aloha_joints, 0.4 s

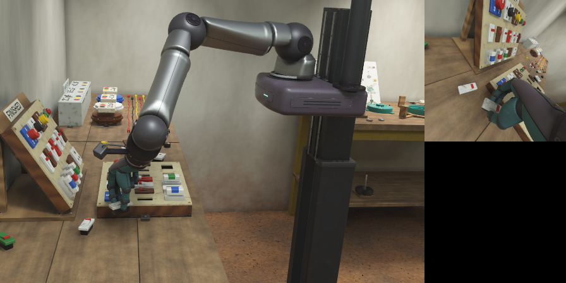R joints -17 87 47 61 91 -83 -36, 562 278 76, 1 0 -100, 42 -91 0, 19, tips 15 29 124, 24 62 126, 7 64 125, -10 40 60, -21 40 54. Torso joints 848. Base. Camera 549 1355 559, -18 -94 -28, -98 17 6
[-0.305, 1.510, 0.815, 1.073, 1.596, -1.453, -0.629, 0.20, 0.015, 0.029, 0.124, 0.024, 0.062, 0.126, 0.007, 0.064, 0.125, -0.010, 0.040, 0.060, -0.021, 0.040, 0.054, 0.848, 0.000, 0.000, 0.000]

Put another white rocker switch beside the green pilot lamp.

[-0.149, 1.344, 0.773, 1.444, 1.417, -1.260, -0.739, 0.04, 0.017, 0.046, 0.119, 0.022, 0.052, 0.123, 0.006, 0.058, 0.122, -0.010, 0.040, 0.058, -0.021, 0.040, 0.052, 0.848, 0.000, 0.000, 0.000]
